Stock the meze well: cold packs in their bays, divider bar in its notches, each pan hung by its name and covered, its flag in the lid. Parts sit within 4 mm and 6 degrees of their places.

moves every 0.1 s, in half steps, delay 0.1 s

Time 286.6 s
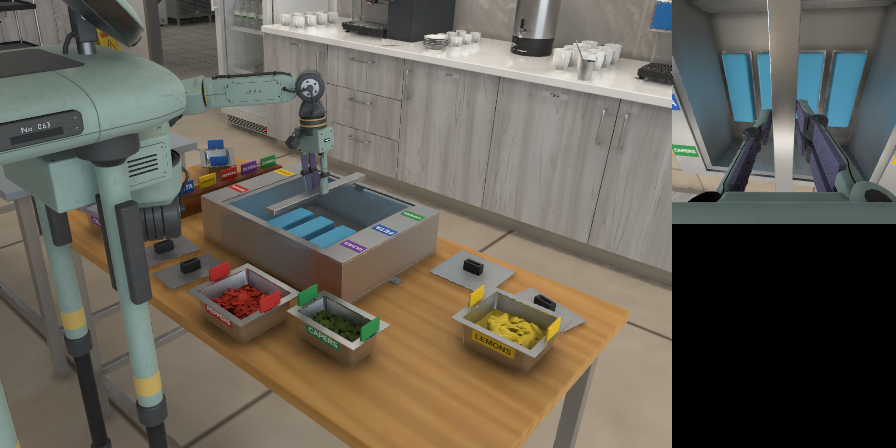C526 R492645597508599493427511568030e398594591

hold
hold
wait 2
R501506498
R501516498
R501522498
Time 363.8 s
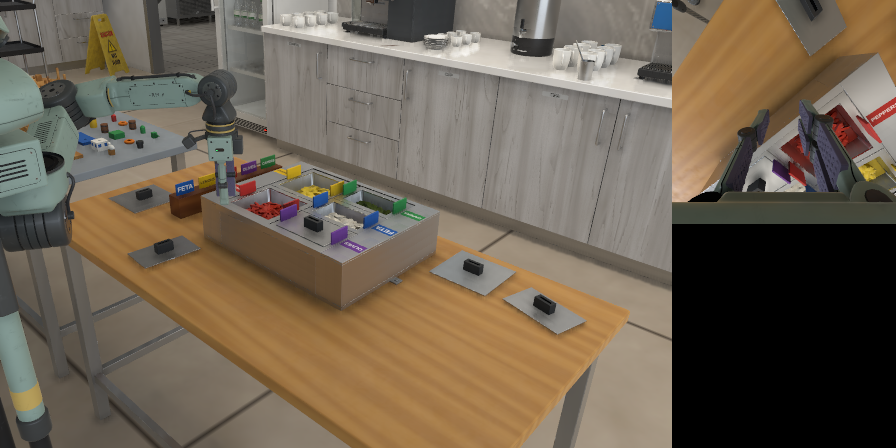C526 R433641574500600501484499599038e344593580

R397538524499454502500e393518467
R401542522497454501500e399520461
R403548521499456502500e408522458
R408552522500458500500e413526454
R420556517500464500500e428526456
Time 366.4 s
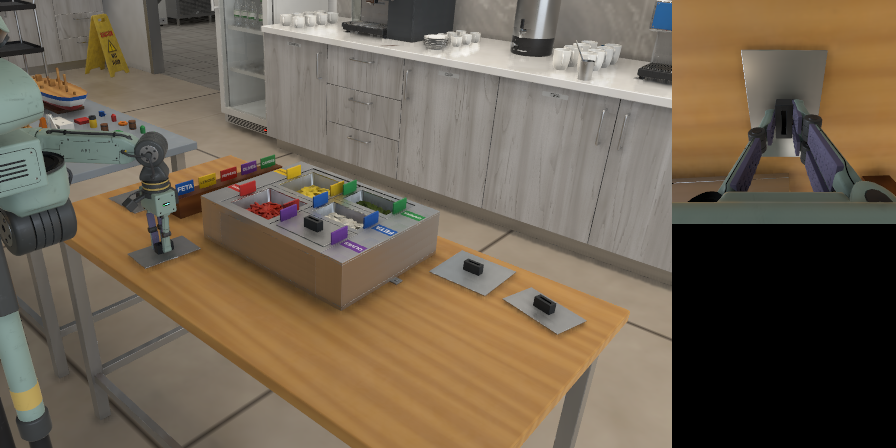C526 R397678583501600500433500574020e308612565

R500492500
R500480500
R500460500
R500440500
R503420499e505458496
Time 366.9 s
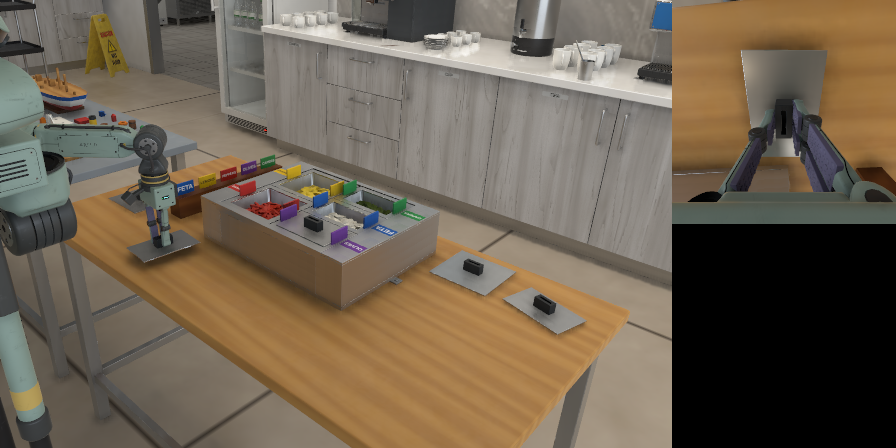C526 R397672583501600500433500574019e308610564

R507406500499504502500e513446499
R522404500499508502500
R538406500500514500500
R559414500500522500500
R572428499500526500500e569462537
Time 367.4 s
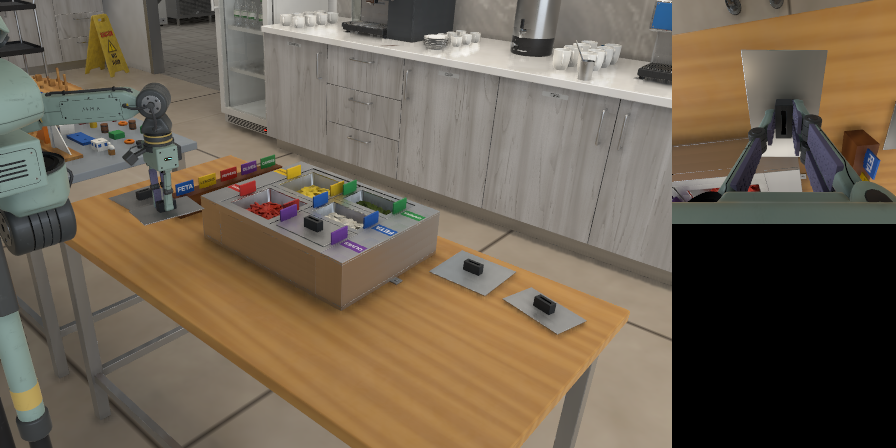C526 R404646583500600500441500580019e316596567

R585438500500532500500e582460539
R591448499500534500500
R597458501500536500500
R600466500501538498500
R600476500501538498500
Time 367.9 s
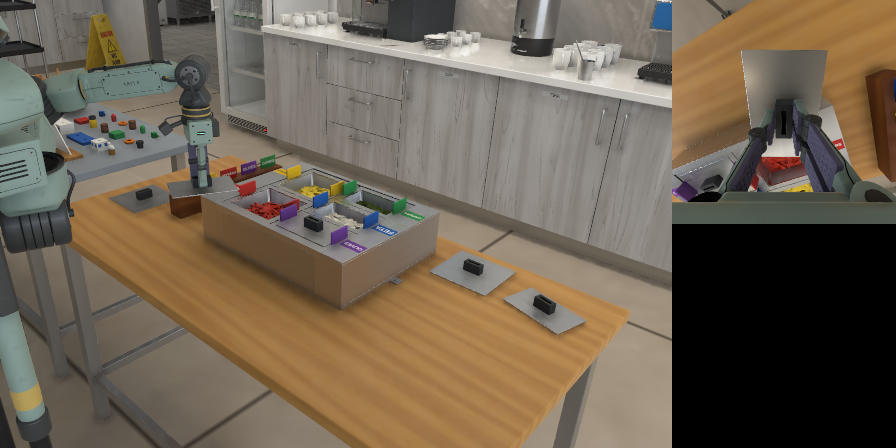C526 R426633583499600500466500594019e336590576

R603480499501540498500e602492523
R604484500501540498500e602492515
R605488499501540498500e605496510
R605494499501538498500e604502505
R604498500501538498500e603506499
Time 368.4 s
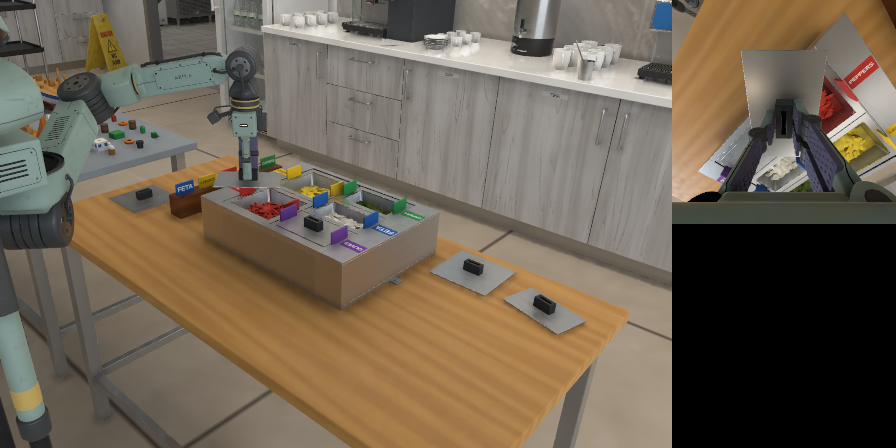C526 R457628582499600499506501600019e370588581

R606500502501540498500e604510493
R604504500501540498500e604510486
R606508502503540499500e604512479
R604512500504540498500e601512472
R604516500502540497500e601514465
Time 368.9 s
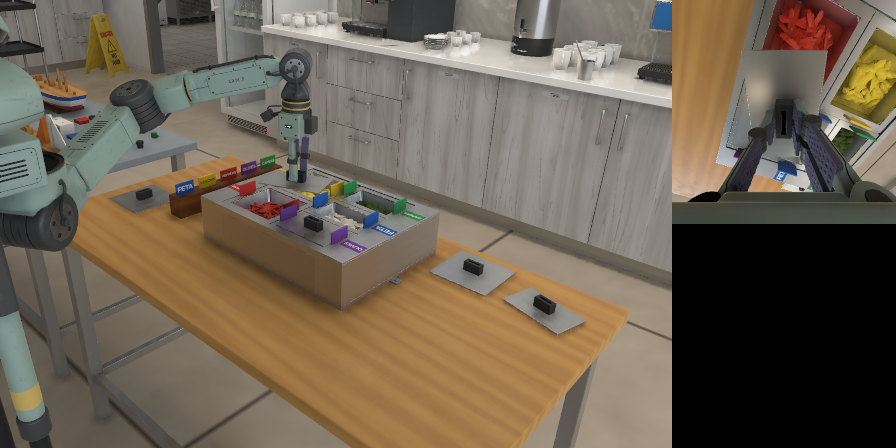C526 R486630581499600499543501590019e399591576

R596518502501536498500e595516459
R586522503501532498500e589518457
R573526502504526498500e568516461
R553528503504520498500
R534528503501514498500
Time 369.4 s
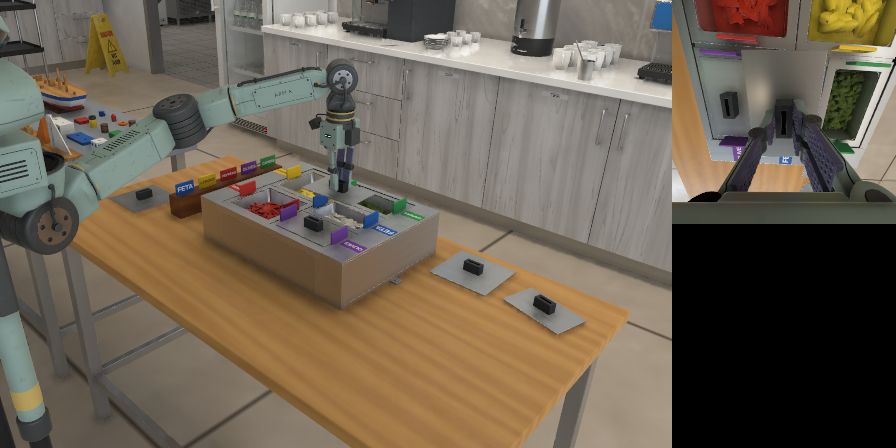C526 R506635581499600500565501576019e419595566

R515524503
R503516502
R499510502
hold
hold
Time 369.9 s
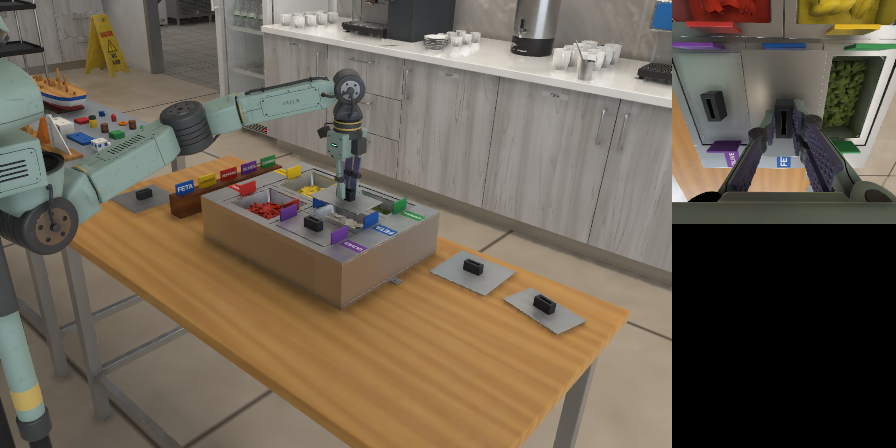C526 R509640581500600500568500573019e423598564

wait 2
R499506502
R499514502501500498500
R499526502
R500534500
R500534500
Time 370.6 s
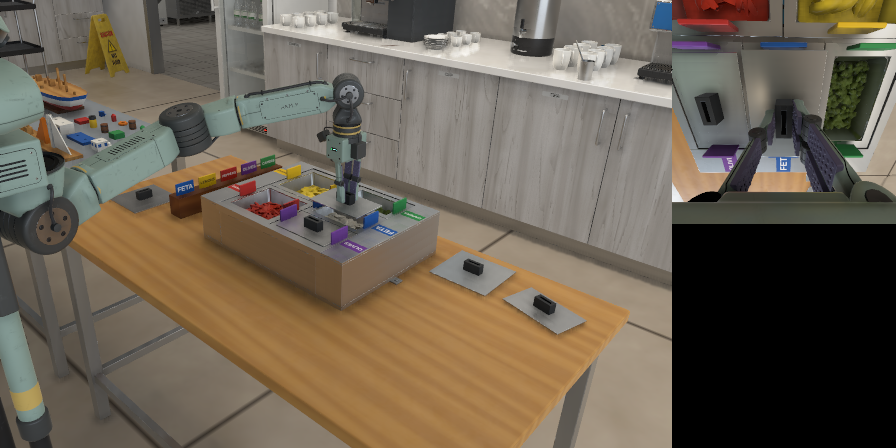C526 R509644581501600500568499574019e421601566

R500528500
R500518500
R500510500
R500504500
R500502500
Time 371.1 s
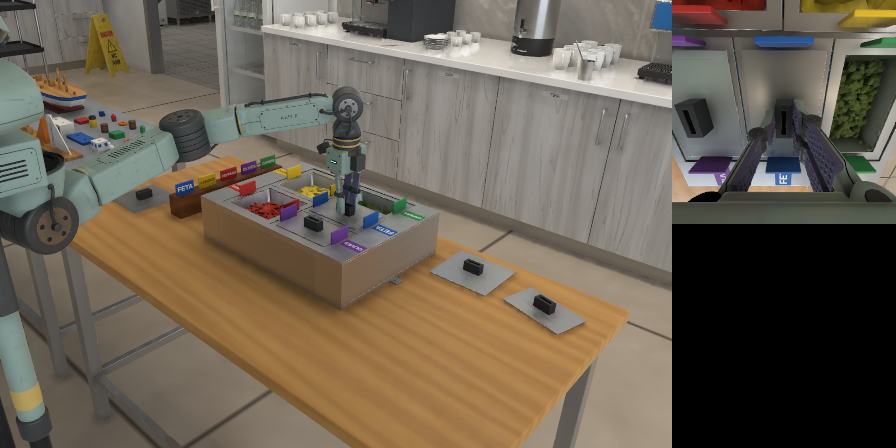C526 R509650581501600500568499574019e421603567

hold
hold
R500500500500500500510
hold
hold
hold
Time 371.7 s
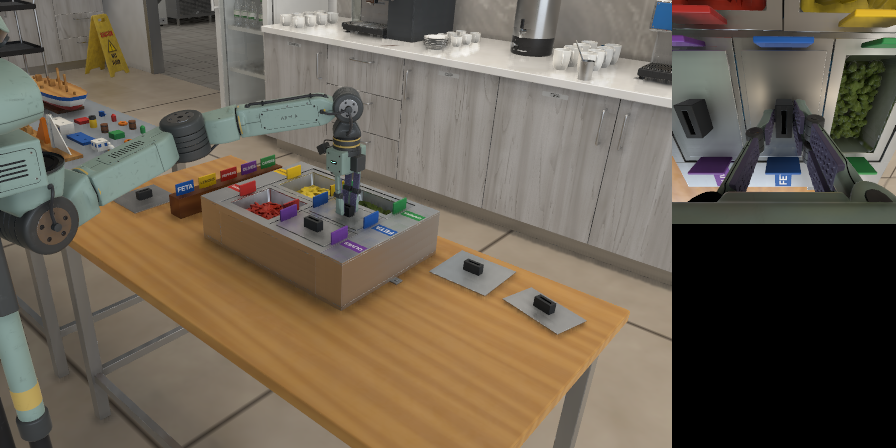C526 R509650581500600500568500574030e421603567

hold
hold
R500492500
R500482500
R500466500e501474491
R500454500e503470488
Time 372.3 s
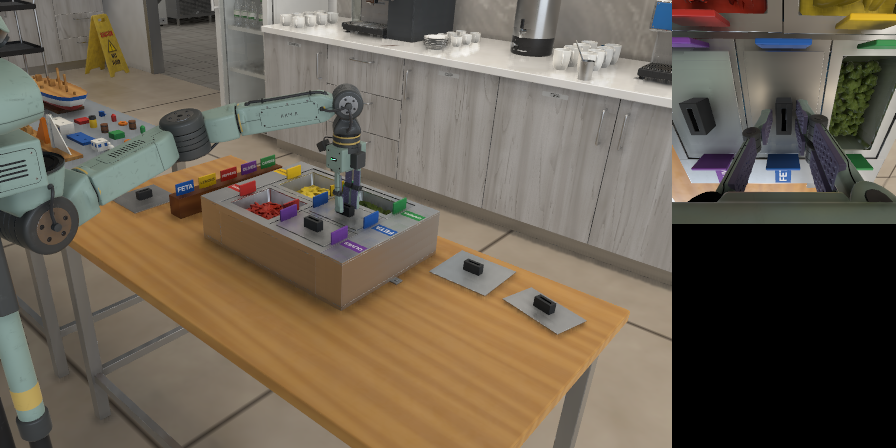C526 R509646581500600500568500574030e421601567

R500452500
R501462498
R500474500
R500484500
R500492500
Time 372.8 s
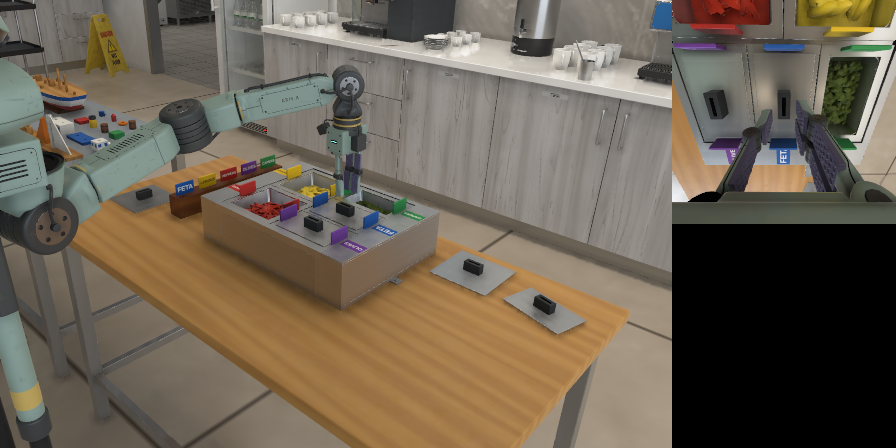C526 R509637581501600500568500574030e422597564

hold
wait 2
B501499500
B502496500
B503492500
B505488500
